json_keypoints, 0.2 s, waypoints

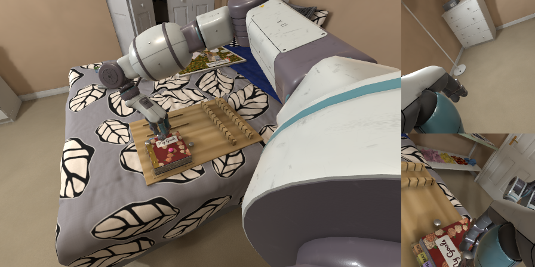R 593 -423 801, -1 -1 -100, -100 8 1, 11, tips 22 41 153, 34 73 154, 9 73 154. L 789 338 1074, 0 0 -100, -100 0 0, 119, tips 22 14 152, 30 -130 154, 6 -130 154. Base. Head -60 45. Camera 202 -70 1298, 35 -61 -71, -87 -50 0
{"right": {"points": [594.3, -422.2, 921.4, 608.0, -424.3, 801.2, 577.2, -421.8, 801.7], "thumb": [21.9, 41.3, 153.0], "index": [33.8, 72.6, 154.0], "middle": [8.9, 72.6, 154.4]}, "left": {"points": [788.6, 338.0, 1194.1, 719.0, 338.2, 1074.2, 858.0, 338.2, 1074.0], "thumb": [21.5, 13.7, 151.9], "index": [29.9, -129.6, 153.6], "middle": [5.8, -130.1, 154.5]}, "base": [0.0, 0.0, 0.000], "head": [-1.048, 0.784]}

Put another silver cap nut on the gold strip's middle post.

{"right": {"points": [592.6, -379.6, 919.4, 600.2, -379.0, 799.2, 580.9, -384.5, 799.7], "thumb": [21.9, 59.3, 147.0], "index": [32.3, 65.5, 151.5], "middle": [8.3, 62.8, 150.3]}, "left": {"points": [788.4, 338.3, 1194.2, 719.0, 338.3, 1074.2, 858.0, 338.3, 1074.2]}, "base": [-0.2, 0.0, 0.000], "head": [-1.046, 0.785]}
